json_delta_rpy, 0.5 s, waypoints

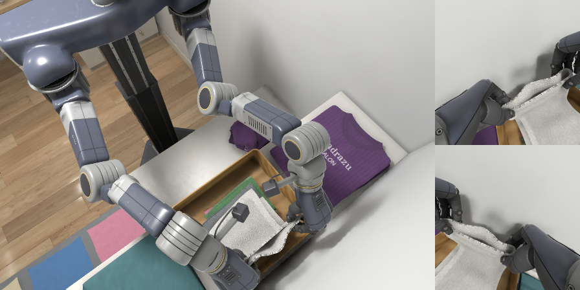R 737 -85 617, 0 29 -96, 100 1 0, 3, tips 14 35 124, 22 54 125, 4 52 124, -13 49 122, -28 50 109. L 736 60 620, 0 -23 -97, -100 1 0, 1, tips 16 -37 125, 23 -52 126, 4 -53 126, -13 -47 122, -28 -49 109. Base. Camera 677 -123 1286, -30 22 -93, 59 80 0

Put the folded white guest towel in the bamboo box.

{"right": {"position": {"x": -57.1, "y": -5.9, "z": -62.3}, "rotation": {"roll": -1.5, "pitch": -7.4, "yaw": 0.6}, "grip": 0.00, "thumb": {"thumb_x": 3.4, "thumb_y": 23.4, "thumb_z": -9.1}, "index": {"index_x": -1.7, "index_y": -12.3, "index_z": -4.8}, "middle": {"middle_x": 0.3, "middle_y": -3.2, "middle_z": -1.1}, "ring": {"ring_x": 0.0, "ring_y": -0.1, "ring_z": 0.0}}, "left": {"position": {"x": -59.5, "y": -5.8, "z": -66.2}, "rotation": {"roll": -1.4, "pitch": -7.2, "yaw": 0.7}, "grip": 0.00, "thumb": {"thumb_x": 1.9, "thumb_y": -26.5, "thumb_z": -10.6}, "index": {"index_x": -2.9, "index_y": 13.5, "index_z": -6.0}, "middle": {"middle_x": 0.8, "middle_y": 8.1, "middle_z": -3.9}, "ring": {"ring_x": 0.0, "ring_y": 0.1, "ring_z": -0.1}}, "base": {"forward": 0.0, "left": -0.1, "turn_left": 0.0}}
